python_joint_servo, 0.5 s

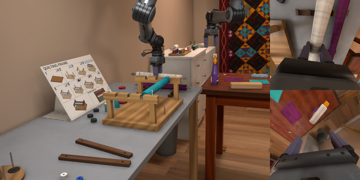R joints -1 -1 28 95 4 -94 -31, 380 -430 1036, 0 0 -100, 0 100 0, 94. L joints 8 28 -49 86 -51 -58 -62, 297 158 917, 0 0 -100, 35 -94 0, 35. Torso joints 747. Base. Camera -933 1165 1262, 80 -54 -26, -57 -82 -6
right.servo_j([-0.018, -0.009, 0.484, 1.662, 0.062, -1.644, -0.547])
right.gripper.move(0.094)
left.servo_j([0.140, 0.495, -0.858, 1.499, -0.897, -1.014, -1.081])
left.gripper.move(0.035)
torso.move(0.747)
base.move(0.000, 0.000, 0.000)

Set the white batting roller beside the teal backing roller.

right.servo_j([-0.018, -0.009, 0.483, 1.662, 0.062, -1.644, -0.545])
left.servo_j([0.123, 0.736, -0.819, 1.912, -1.334, -0.971, -0.955])
left.gripper.move(0.025)
